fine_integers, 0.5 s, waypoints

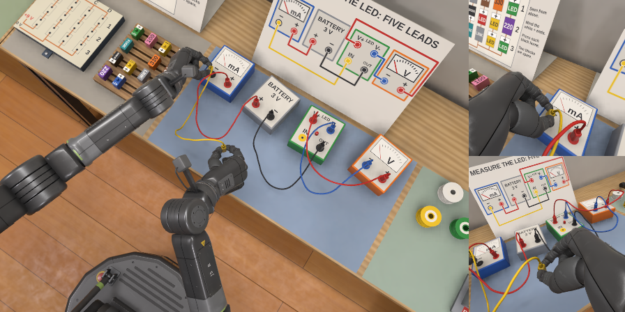R 588 -60 953, 50 50 -71, 71 -70 0, 0, tips 15 37 124, 16 57 125, 7 45 63, -10 43 56, -22 42 51. L 768 107 893, 51 -45 -73, -68 -73 -3, 0, tips 11 -37 123, 17 -57 125, 7 -45 63, -10 -43 56, -22 -41 51. Base. Camera 382 -233 1873, 22 15 -96, 54 -84 -1
58754,-6049,95338,-24541,-10257,-10219,0,1544,3701,12412,1587,5724,12550,681,4466,6300,-1006,4319,5575,-2184,4163,5054,76770,10723,89276,25264,-10083,10077,0,1062,-3732,12349,1654,-5650,12548,662,-4477,6253,-998,-4295,5560,-2175,-4141,5104,0,0,0

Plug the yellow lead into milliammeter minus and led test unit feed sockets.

58825,-6003,95323,-24541,-10256,-10212,0,2084,6914,10892,2238,2571,10897,676,4409,6326,-1036,4258,5600,-2132,4124,5121,76669,10828,88763,25319,-10072,9899,0,2112,-6845,10842,2297,-2482,10841,659,-4475,6237,-1015,-4281,5552,-2120,-4097,5148,7,16,-2
